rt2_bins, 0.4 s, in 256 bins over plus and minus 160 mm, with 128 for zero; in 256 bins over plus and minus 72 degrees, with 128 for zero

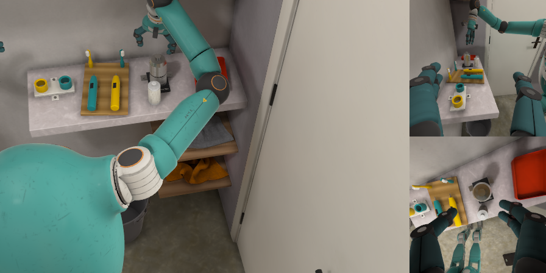R 594 -260 207, 20 8 -98, -10 -99 -10, 76, tips 0 -47 146, 12 46 146, -12 46 146. L 481 208 214, 10 -99 -7, -99 -9 -6, 126, tips 0 75 145, 12 -74 147, -12 -74 147. Base. Camera -618 -320 1357, 60 -6 -80, -2 -100 6

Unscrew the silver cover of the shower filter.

0 152 123 113 122 146 111 101 128 128 128 128 128 128 128 128 128 128 128 128 128 128 128 0 128 128 128 128 128 128 128 128 128 128 128 128
